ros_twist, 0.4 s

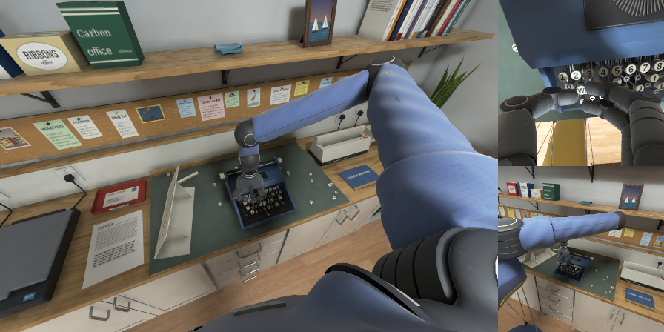R 567 -191 111, 0 -1 -100, -17 -99 1, 6, tips 0 -16 159, 15 14 161, -15 12 159. Base. Head -20 45. Camera 134 -32 801, 66 -24 -71, -34 -94 0

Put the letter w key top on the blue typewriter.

twist: {linear: {x: 0.002, y: 0.002, z: -0.019}, angular: {x: 0.00, y: 0.00, z: 0.00}}
gripper: {position: 0.000}
thumb: {thumb_x: 0.000, thumb_y: 0.000, thumb_z: 0.000}
index: {index_x: 0.000, index_y: 0.000, index_z: 0.000}
middle: {middle_x: 0.000, middle_y: 0.000, middle_z: 0.000}
cmd_vel: {linear: {x: 0.000, y: 0.000}, angular: {z: 0.000}}
head: {pan: 0.00, tilt: 0.00}
